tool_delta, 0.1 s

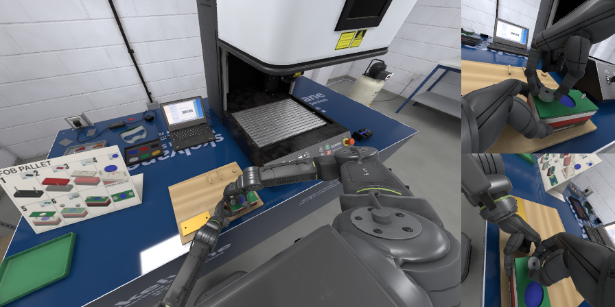R 11 638 304, 16 98 -6, -93 17 33, 17, tips 12 24 104, 20 55 105, 5 52 104, -9 33 50, -18 33 45. L 13 683 301, 75 55 37, 44 0 -90, 51, tips 12 -9 104, 20 -73 105, 4 -73 105, -8 -35 48, -19 -35 44. Base. Head -26 47. Camera 724, 0 73 68, 100 0 0

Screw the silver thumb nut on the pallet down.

R500501500498511572487t503509497i499496499m501503501r500501499l500501498 L500500500500500500485t503464490i499520497m501520495r500499499l501500499 B500500500
